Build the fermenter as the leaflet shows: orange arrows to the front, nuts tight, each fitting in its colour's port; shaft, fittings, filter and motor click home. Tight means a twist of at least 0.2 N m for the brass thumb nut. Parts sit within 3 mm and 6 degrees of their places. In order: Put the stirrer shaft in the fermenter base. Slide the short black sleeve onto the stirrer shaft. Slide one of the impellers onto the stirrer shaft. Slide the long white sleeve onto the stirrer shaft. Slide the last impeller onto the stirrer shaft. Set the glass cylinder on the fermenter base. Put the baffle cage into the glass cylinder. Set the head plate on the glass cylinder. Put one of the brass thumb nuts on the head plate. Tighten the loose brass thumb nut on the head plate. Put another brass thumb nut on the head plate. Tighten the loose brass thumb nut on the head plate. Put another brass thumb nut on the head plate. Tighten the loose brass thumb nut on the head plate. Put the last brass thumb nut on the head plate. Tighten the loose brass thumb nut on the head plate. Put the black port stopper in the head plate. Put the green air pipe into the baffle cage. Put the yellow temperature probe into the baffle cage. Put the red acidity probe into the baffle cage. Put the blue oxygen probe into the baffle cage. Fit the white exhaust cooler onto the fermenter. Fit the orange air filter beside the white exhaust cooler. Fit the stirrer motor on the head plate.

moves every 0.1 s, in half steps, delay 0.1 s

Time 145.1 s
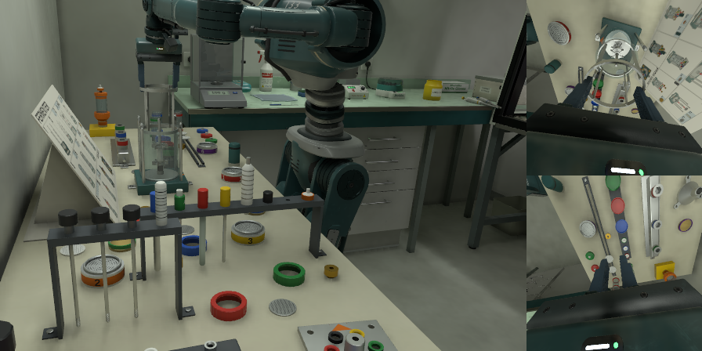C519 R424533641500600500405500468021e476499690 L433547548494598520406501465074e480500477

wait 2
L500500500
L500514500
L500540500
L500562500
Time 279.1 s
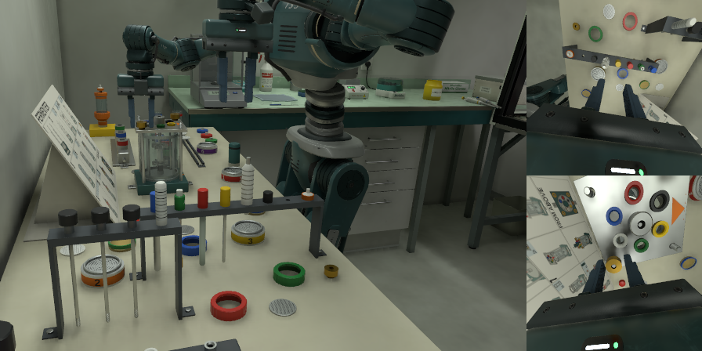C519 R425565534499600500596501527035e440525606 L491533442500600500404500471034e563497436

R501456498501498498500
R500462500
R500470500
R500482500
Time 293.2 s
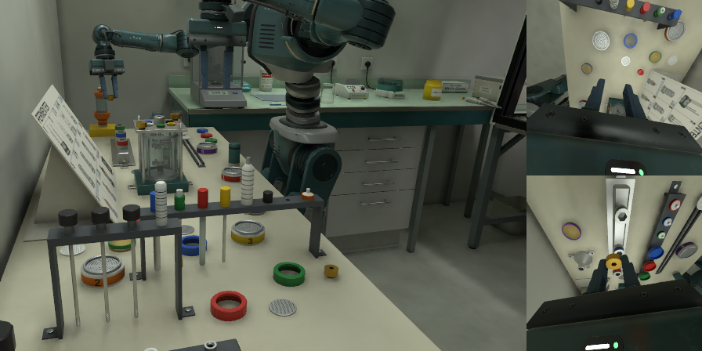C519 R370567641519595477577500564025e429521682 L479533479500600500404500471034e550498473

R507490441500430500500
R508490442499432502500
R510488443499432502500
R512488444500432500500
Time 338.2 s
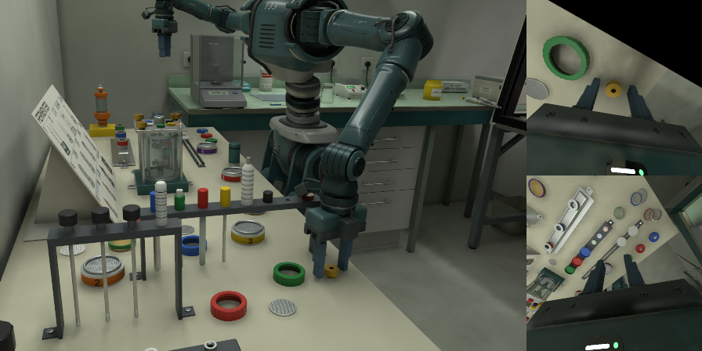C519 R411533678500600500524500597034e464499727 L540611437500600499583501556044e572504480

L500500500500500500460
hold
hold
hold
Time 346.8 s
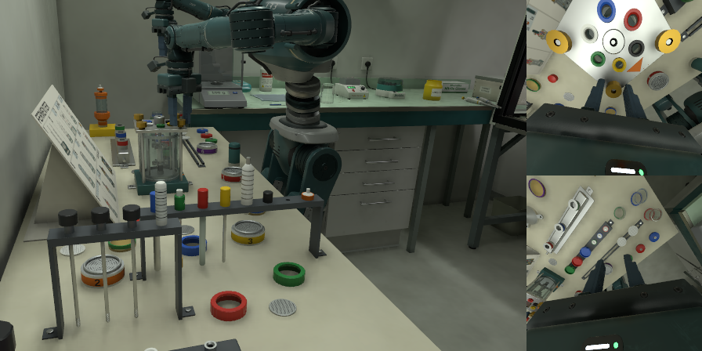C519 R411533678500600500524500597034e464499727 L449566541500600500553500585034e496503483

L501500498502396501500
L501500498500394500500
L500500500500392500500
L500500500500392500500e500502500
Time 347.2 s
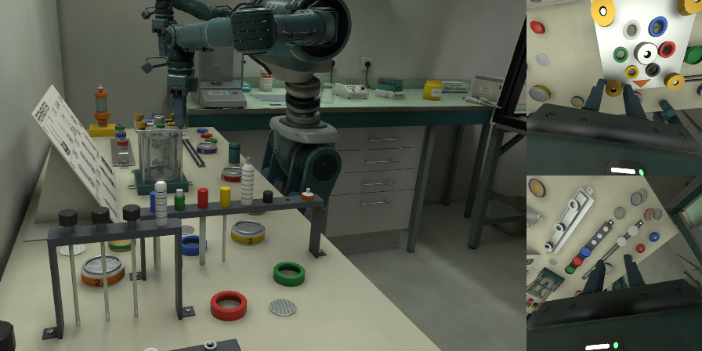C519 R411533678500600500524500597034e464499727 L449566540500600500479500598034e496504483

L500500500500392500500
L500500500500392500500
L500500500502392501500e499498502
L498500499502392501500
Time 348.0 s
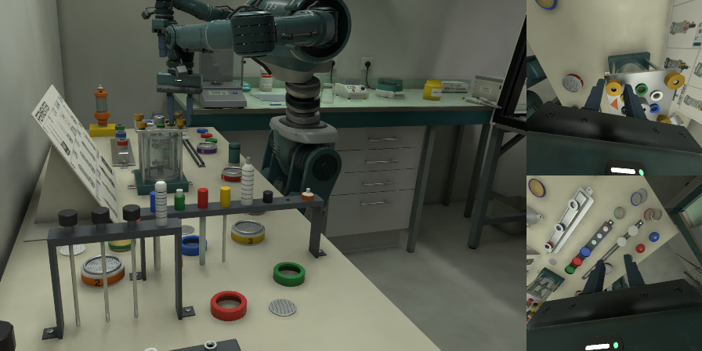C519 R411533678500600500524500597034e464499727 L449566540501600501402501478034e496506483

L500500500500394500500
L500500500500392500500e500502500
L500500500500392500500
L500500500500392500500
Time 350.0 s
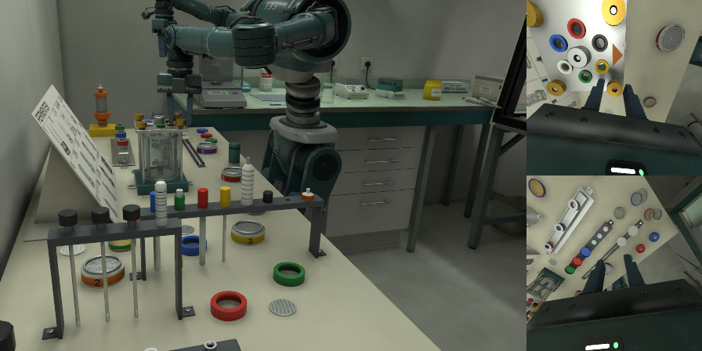C519 R411533678500600500524500597034e464499727 L449566540501600501599499511031e497510483

hold
hold
L498500499499506502500
L498500499499542502500e497488501
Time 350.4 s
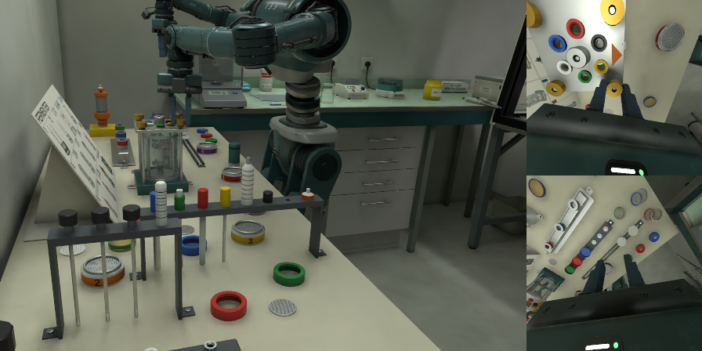C519 R411533678500600500524500597034e464499727 L449566540501600500600499509026e497510483

L498500499499582502500
L497500501499604502500
L497500501499608502500
L498500499499608502500
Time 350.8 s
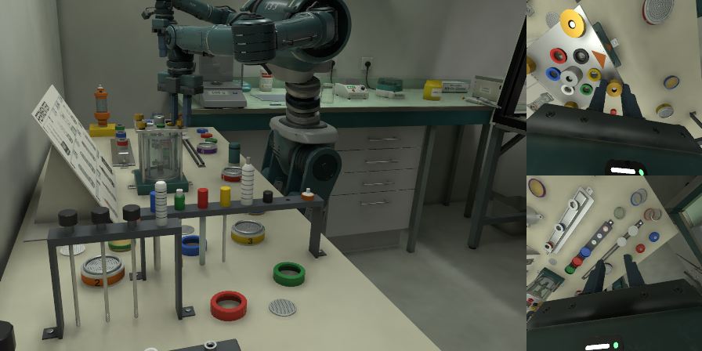C519 R411533678500600500524500597034e464499727 L449566540501600500583500445026e497509483

L498500499499608502500
L498500499499608502500
L498500499499608502500
L497500501499608502500
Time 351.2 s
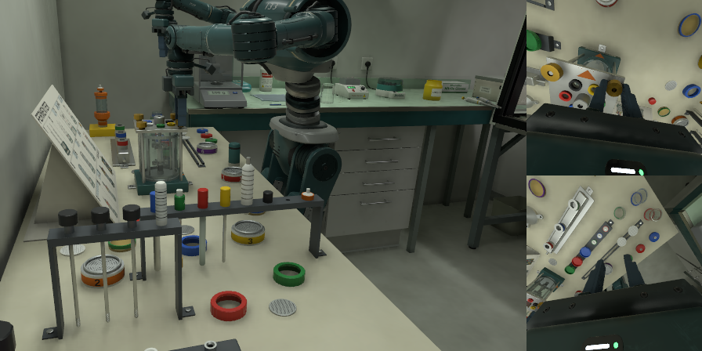C519 R411533678500600500524500597034e464499727 L449566540501600500520500402026e497508483

L497500501500608500500e498488499
L498500499500608500500
L498500499499608502500
L498500499499606502500
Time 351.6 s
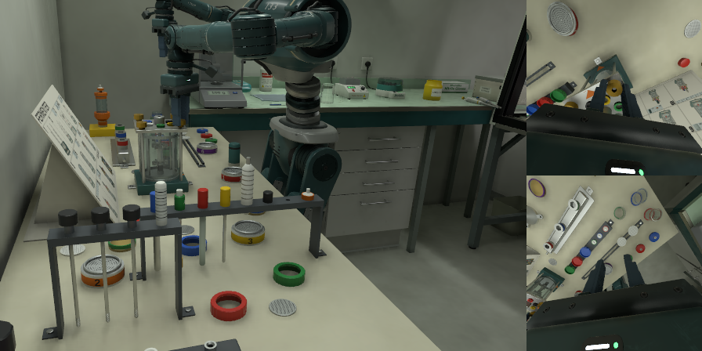C519 R411533678500600500524500597034e464499727 L449566540501600500445501417026e497506483

L498500499500606500500
L498500499499608502500
L498500499499608502500
L498500499500608500500e501490498
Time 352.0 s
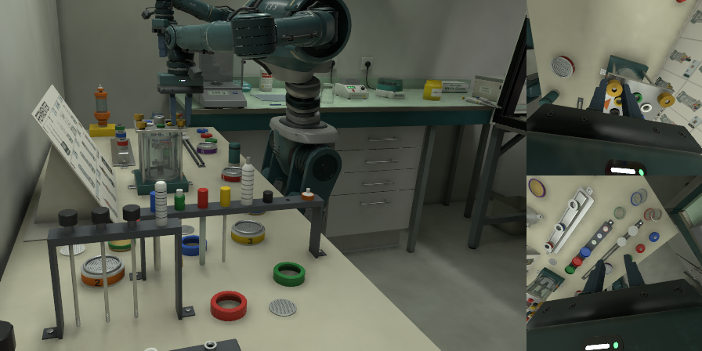C519 R411533678500600500524500597034e464499727 L449566540501600500402501479026e497506483

L498500499499608502500
L498500499499608502500
L498500499500608500500
L498500499500608500500
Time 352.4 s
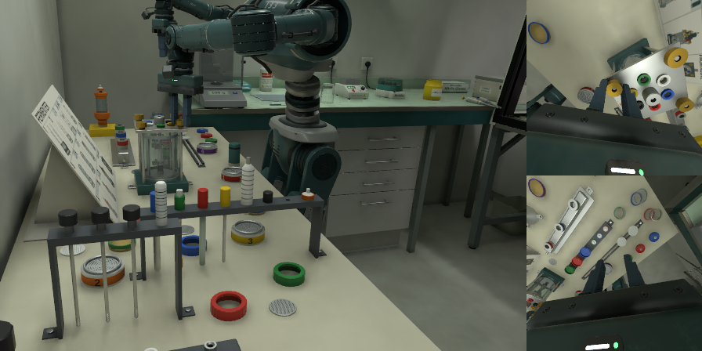C519 R411533678500600500523500597034e464499727 L449566540501600500416500555026e496505483

L498500499499608502500
L498500499499608502500
L498500499500608500500
L498500499500608500500e497488501
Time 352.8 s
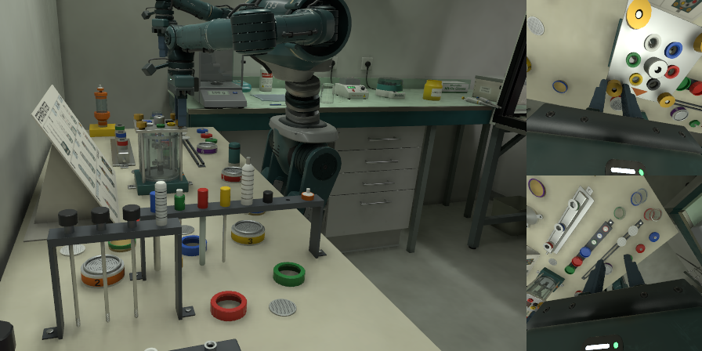C519 R411533678500600500524500597034e464499727 L449566540501600501479500598026e496504483

L498500499499608502500
L498500499499608502500
L498500499500600500500
L498500499500564500500
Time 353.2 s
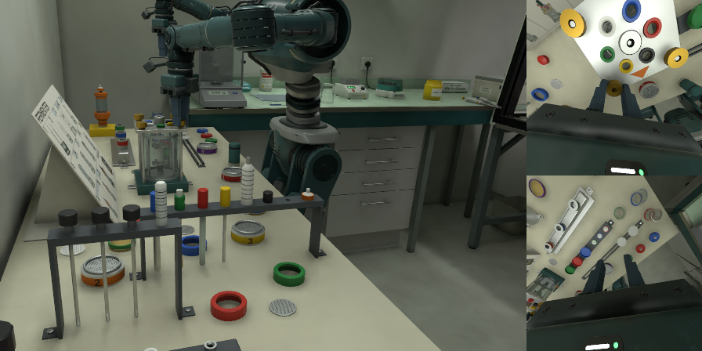C519 R411533678500600500524500597034e464500727 L449566540501600501553499585026e496503483

hold
hold
hold
L498500499499500502510
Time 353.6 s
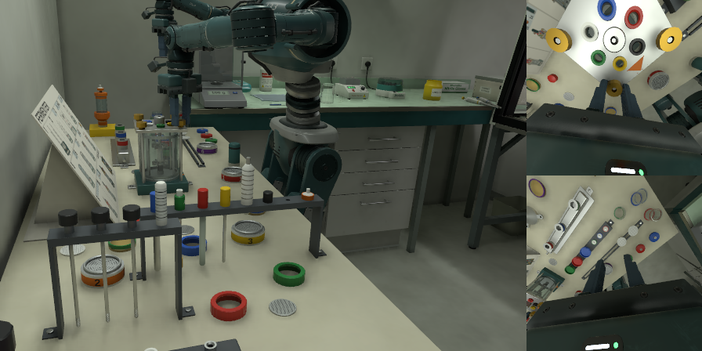C519 R411533678500600500524500597034e464500727 L449566540501600501562499579026e496503483

L498500499499500502508
hold
hold
L502500501501476498500
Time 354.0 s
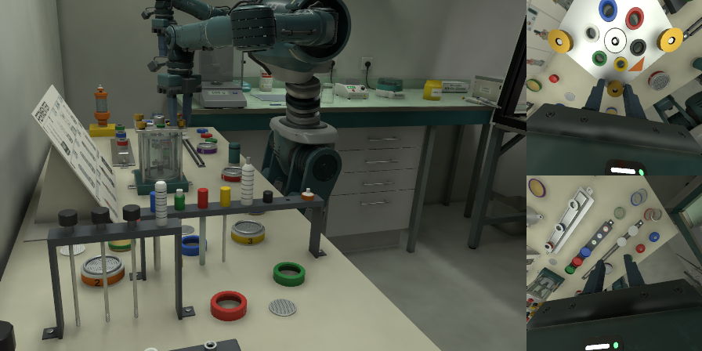C519 R411533678500600500524500597034e464500727 L449566540500600500562500579034e496503483

L502500501501434498500
L499502502500404500500
L499502502500394500500
L500500500500392500500e500500500
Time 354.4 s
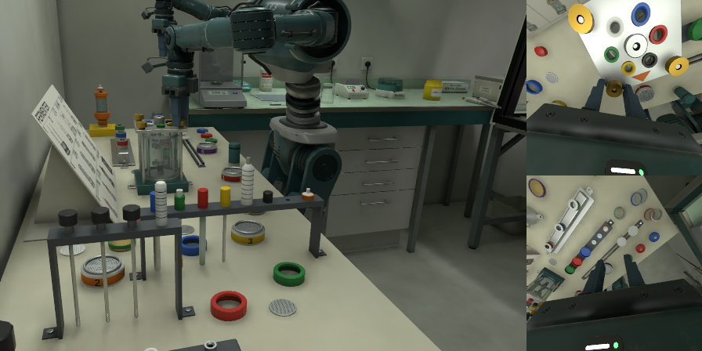C519 R411533678500600500524500597034e464500727 L449567540500600500507500600034e496504483

L501500498500392500500
L500500500502392501500
L500500500502392501500
L500500500500392500500e500502500
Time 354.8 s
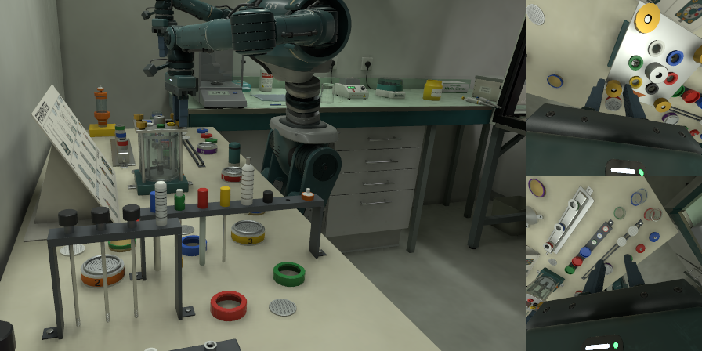C519 R411533678500600500524500597034e464499727 L449567540500600501434500575034e496505483

L500500500500392500500
L500500500500392500500
L500500500500392500500
L498500499500392500500e501500498
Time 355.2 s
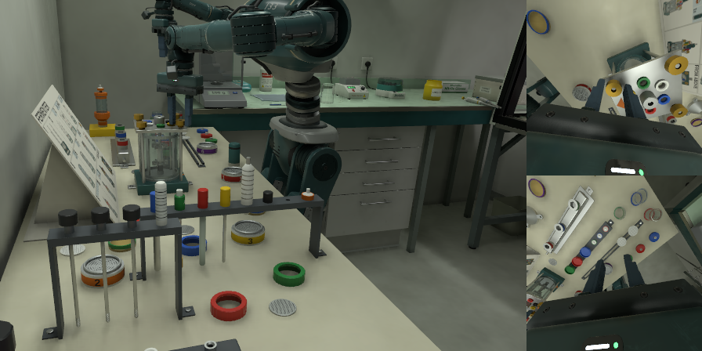C519 R411533678500600500524500597034e464499727 L449567540500600500400500507034e496506483

L500500500502392501500
L500500500502392501500
L500500500500392500500
L500500500500392500500e500500500
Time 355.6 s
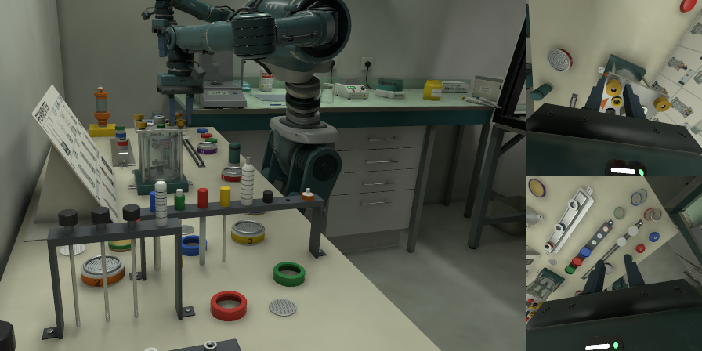C519 R411533678500600500524500597034e464499727 L449567540500600500425500434034e497507483

L499500502500392500500
L500500500500392500500
L500500500501392498500
L500500500502394501500
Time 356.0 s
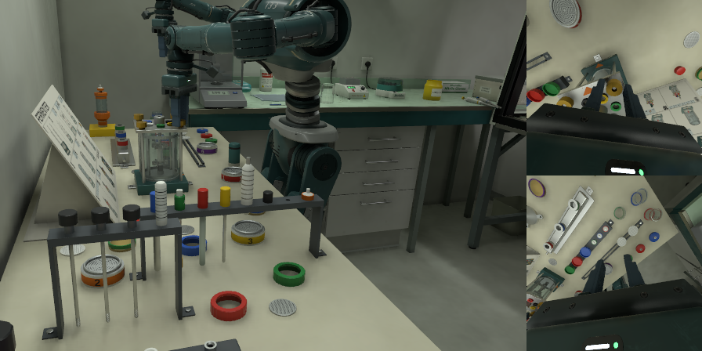C519 R411533678500600500524500597034e464499727 L449567540500600500494500400034e497508483

L500500500502394501500e499500502
L500500500500392500500
L498498499500392500500
L499500502500392500500
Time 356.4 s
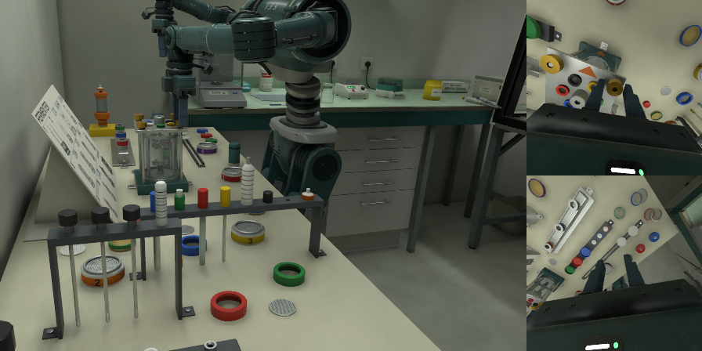C519 R411533678500600500524500597034e464499727 L449566540500600500566500425034e497508483

L500500500500392500500
L500500500500392500500
L500500500503392499500e504502498
L500500500502416501500
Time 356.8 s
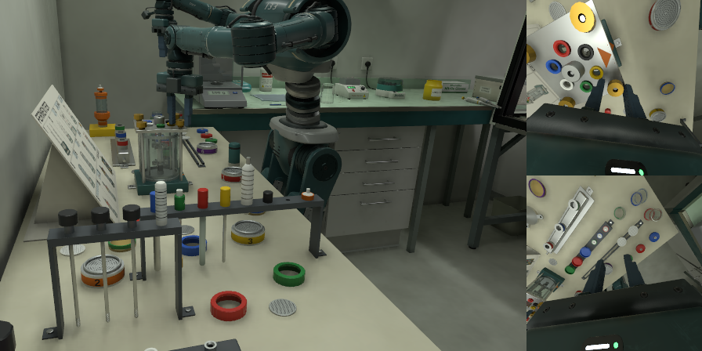C519 R411533678500600500524500597034e464499727 L449567540500600501600500493034e497510483

L500500500500458500500
L500500500500488500500
hold
hold
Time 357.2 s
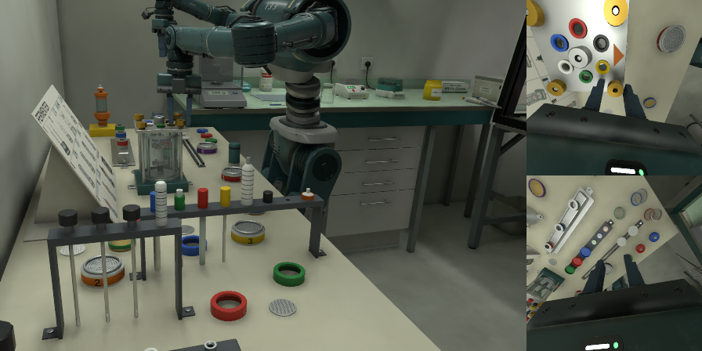C519 R411533678500600500524500597034e464499727 L449567540500600501599500513034e497510483

L500500500500500500466
hold
hold
hold
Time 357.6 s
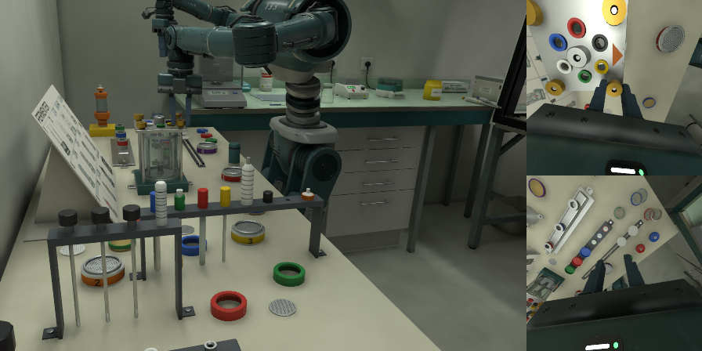C519 R411533678500600500524500597034e464499727 L449567540500600501599500513025e497510483

L496500500500524500500
L496500500500566500500
L496500500499596502500
L496500500499608502500
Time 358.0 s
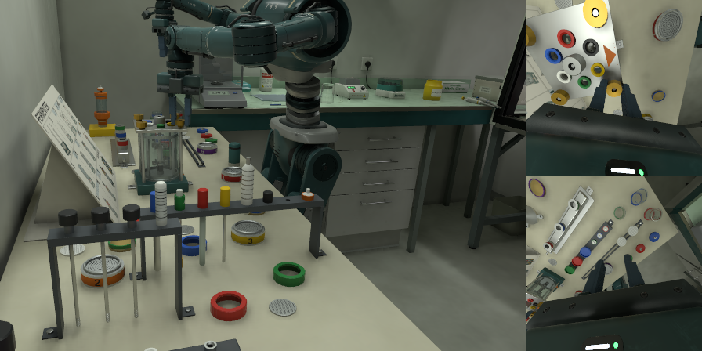C519 R411533678500600500524500597034e464499727 L449567540501600501596499473025e497510483

L496500500499610502500
L496500500499610502500e498488499
L496500500499610502500
L496500500499610502500
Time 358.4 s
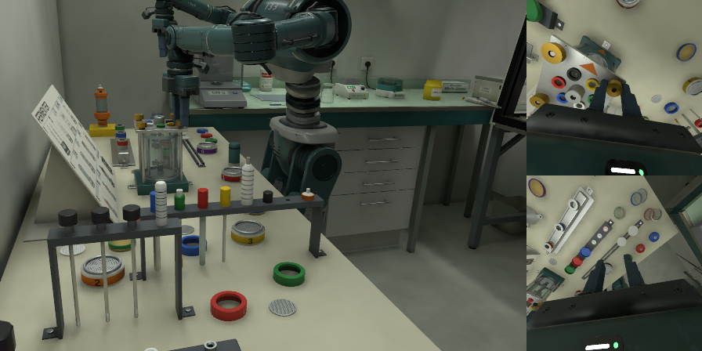C519 R411533678500600500524500597034e464500727 L449567540501600500549500413025e497508483

L496500500499608502500
L496500500499608502500
L496500500499610502500
L496500500500610500500
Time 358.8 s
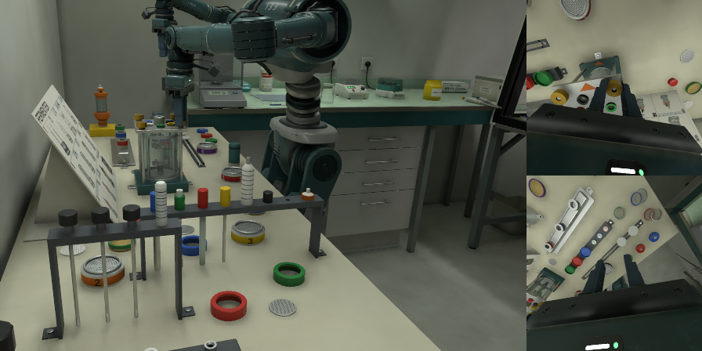C519 R411533678500600500524500597034e464500727 L449567540501600500473500404025e497507483

L496500500500610500500e497490501
L495500501499610502500
L495500501501610503500
L495500501502610501500
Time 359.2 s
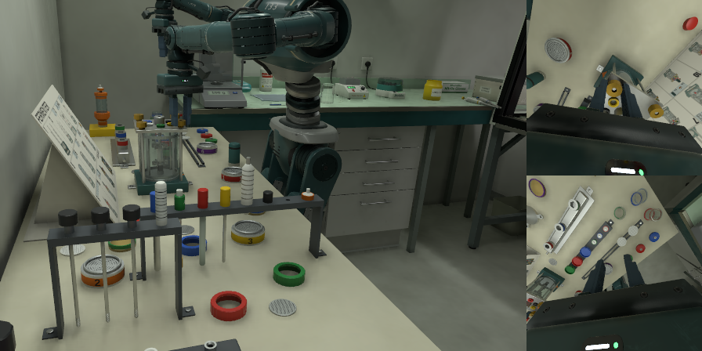C519 R411533678500600500523500597034e464499727 L449567540501600500413501451025e496506483

L496500500499610502500
L497500501499610502500
L497500501500610500500e497488501
L497500501500608500500
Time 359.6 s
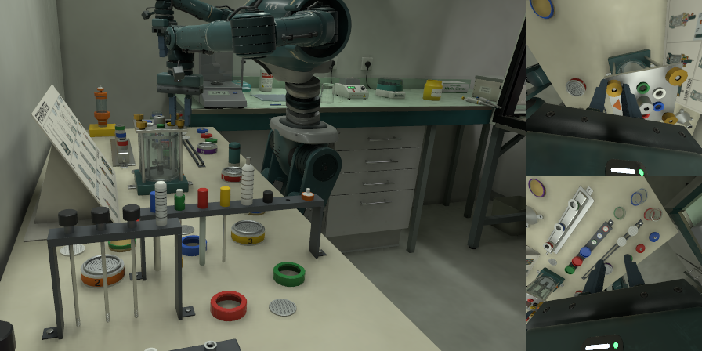C519 R411533678500600500524500597034e464499727 L449567540501600500404501527025e496505483

L497500501500608500500
L497500501500610500500
L497500501500610500500
L497500501500610500500
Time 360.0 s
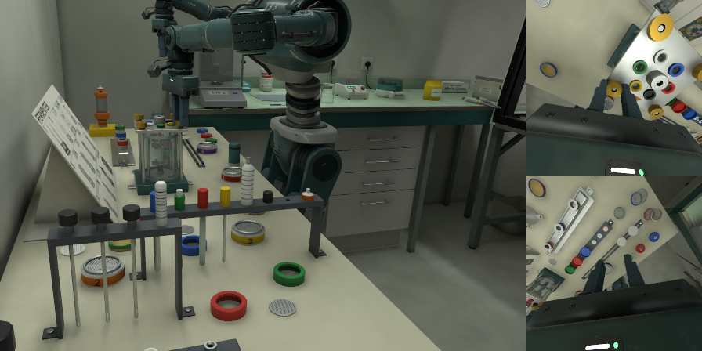C519 R411533678500600500524500597034e464499727 L449567540501600500451500587025e496504483

L497500501500610500500
L497500501500610500500e501494498
L497500501500610500500
L497500501500610500500
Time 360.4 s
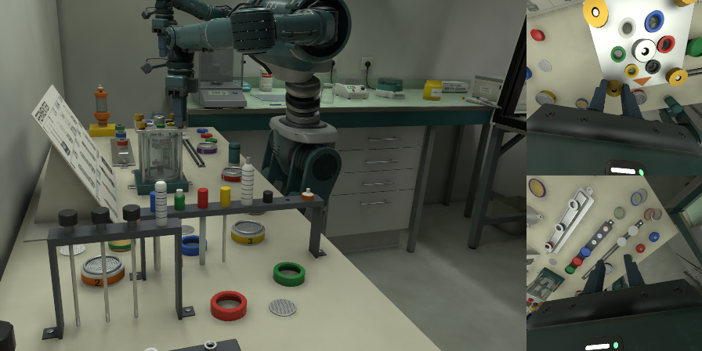C519 R411533678500600500524500597034e464498727 L449567540501600500527499596025e496503483

L497500501500586500500
L497500501500544500500
hold
hold
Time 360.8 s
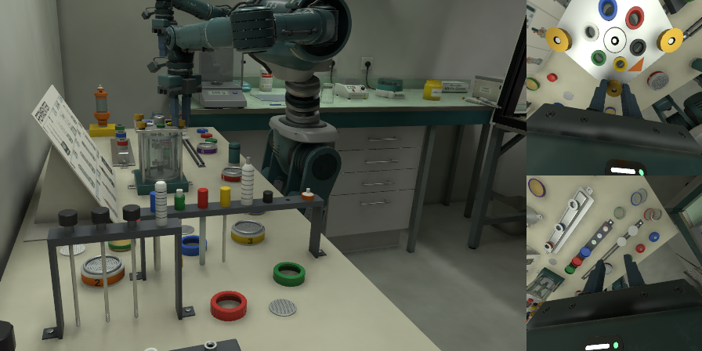C519 R411533678500600500524500597034e464499727 L449567540501600500561499579025e496503483

L497500501500500500510
L497500501500500500509
hold
hold
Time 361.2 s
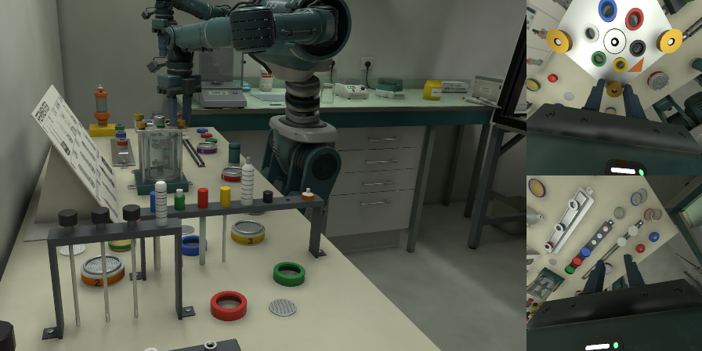C519 R411533678500600500524500597034e464499727 L449567540501600500561499579034e496503483

L501500498500494500500
L500500500500458500500
L500502500502418501500e500496500
L500502500500396500500
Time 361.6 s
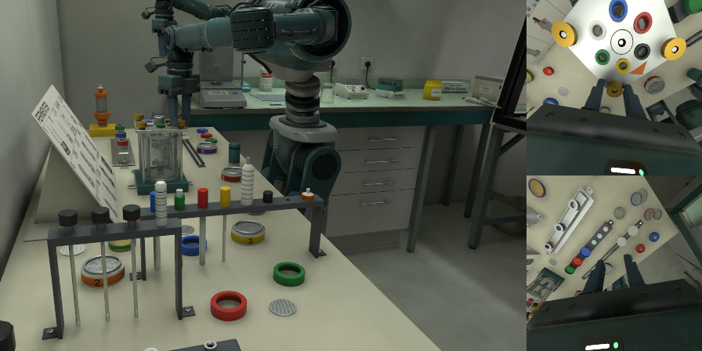C519 R411533678500600500524500597034e464499727 L449567540500600501535499594034e496503483

L500498500500392500500
L500498500500392500500
L500500500500392500500
L500500500500392500500
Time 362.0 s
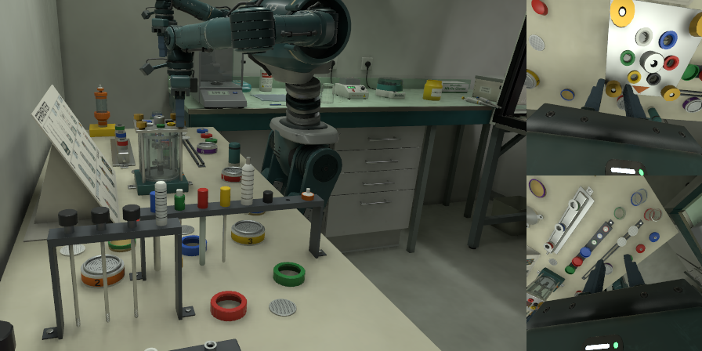C519 R411533678500600500524500597034e464500726 L449567540500600500459500591034e496504483

L500500500502392501500
L500500500502392501500e504498498
L500500500500392500500
L500500500500392500500
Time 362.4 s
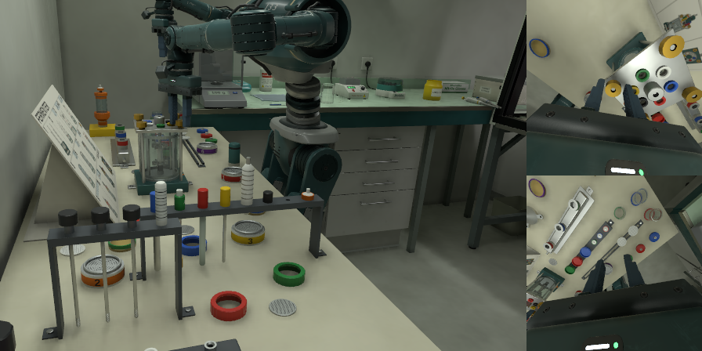C519 R411533678500600500524500597034e464499727 L449567540500600500406500535034e496504483

L500502500500392500500
L500500500500392500500
L500500500500392500500
L500500500502392501500
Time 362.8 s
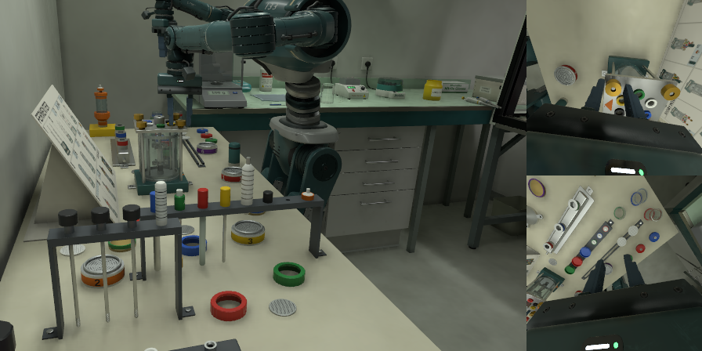C519 R411533678500600500524500597034e464499727 L449567540500600500409500459034e496506483

L500500500502392501500e504500498
L500500500500394500500
L500500500500394500500
L500500500500392500500
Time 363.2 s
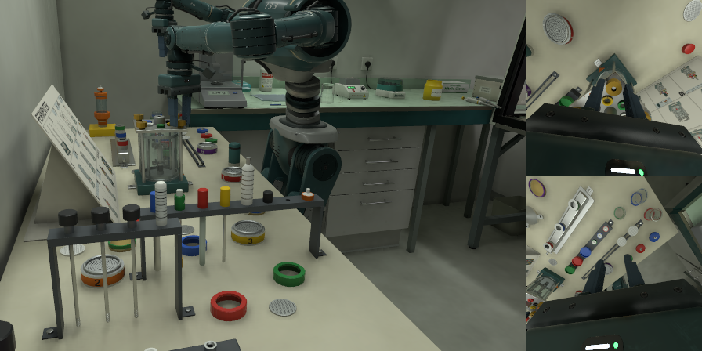C519 R411533678500600500524500597034e464499727 L449567540500600500464500407034e496507483

L500500500501392498500
L500500500502392501500e499500502
L500500500500392500500
L500500500500392500500
